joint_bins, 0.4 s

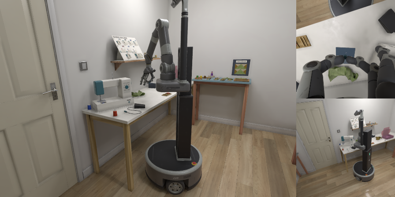R joints 66 8 8 133 -14 44 -112, 251 -321 216, 0 -1 -100, 72 69 -1, 4, tips 0 -16 159, 30 95 176, 0 12 161, -30 96 176. Torso joints 772. Base. Camera 138 1497 533, 7 -96 -27, -100 -6 -3

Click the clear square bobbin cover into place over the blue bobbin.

95 108 154 132 126 147 142 0 128 128 128 128 128 128 128 128 128 128 128 128 128 128 128 128
